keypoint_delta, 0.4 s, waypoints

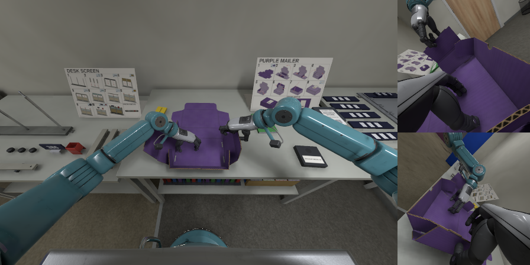R 140 438 343, -4 99 16, -94 -9 32, 29, tips 16 16 107, 16 77 108, 6 44 74. L -51 543 354, 1 100 0, -99 1 -15, 60, tips 16 -9 124, 21 -82 125, 4 -84 125. Base. Head 0 50. Camera 560, 0 76 64, 100 0 0

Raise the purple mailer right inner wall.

R435495501493500503500501494t500500500i500500500m500500500 L498517499501499500492501499t499498500i499499500m500500500 E501500
